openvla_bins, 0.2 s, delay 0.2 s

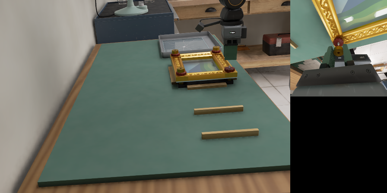R 284 -141 1035, 8 90 42, 14 -43 89, 26. Base. Camera 448, -8 -90 -42

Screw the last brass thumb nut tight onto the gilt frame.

129 134 131 128 128 128 0 128 128 128
